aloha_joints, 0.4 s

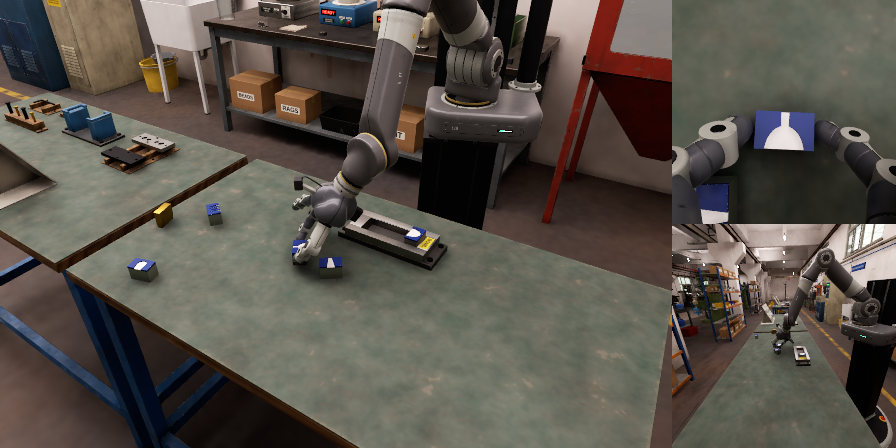R joints 29 40 4 115 102 -34 51, 525 -356 41, 11 -55 -83, -98 -20 0, 52, tips 0 -39 176, 30 124 157, 0 36 179, -30 125 157. Torso joints 804. Camera 1383 -95 708, -81 -17 -56, -19 98 -2
[0.499, 0.699, 0.070, 2.012, 1.787, -0.588, 0.886, 0.34, 0.000, -0.039, 0.176, 0.030, 0.124, 0.157, 0.000, 0.036, 0.179, -0.030, 0.125, 0.157, 0.804]

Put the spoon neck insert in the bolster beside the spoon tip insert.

[0.500, 0.696, 0.070, 2.015, 1.787, -0.587, 0.885, 0.21, 0.000, -0.032, 0.175, 0.030, 0.123, 0.158, 0.000, 0.023, 0.176, -0.030, 0.124, 0.158, 0.804]
